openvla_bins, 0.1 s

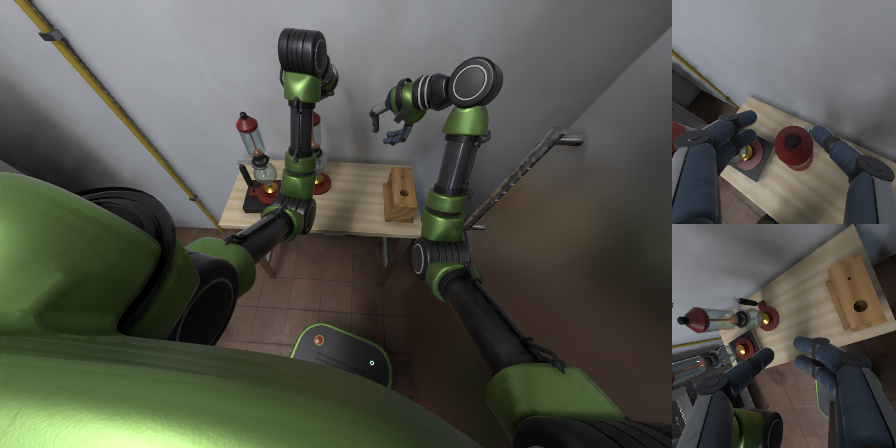R 125 -243 593, -26 15 95, 85 50 15, 21, tips 0 -19 146, 12 19 146, -12 19 146. L -86 -374 661, -39 -14 91, 91 -20 36, 60, tips 0 39 145, 12 -38 147, -12 -38 147. Camera 751, 0 -52 -85

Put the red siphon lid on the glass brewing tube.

128 128 128 128 128 128 43 128 128 128 128 128 128 128 128 128 112 123 122 128 138 120 121 128 128 128 128 128 128 128 128 128
